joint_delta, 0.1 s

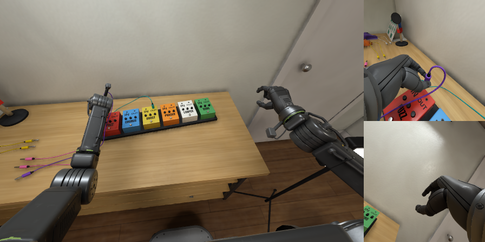R joints -24 62 17 133 -3 -27 66, 501 -332 324, 79 7 -61, 61 6 79, 15, tips 13 20 104, 13 59 105, 5 36 62, -8 34 55, -18 33 50. L joints 40 12 -11 66 -19 -60 101, 728 317 167, 68 -16 -71, -24 -97 -2, 2, tips 11 -28 104, 13 -49 105, 6 -38 53, -9 -35 47, -18 -35 43. Torso joints 790. Base. Head -6 49. Camera 131 -10 657, 65 -7 -76, -11 -99 0

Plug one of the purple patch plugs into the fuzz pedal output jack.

R499499500500499501500499i500500500m500500500r500500500l500500500 L493495490451480552552498t503478491i504521490m500500500r500500500l500500500 B500500500 E499500
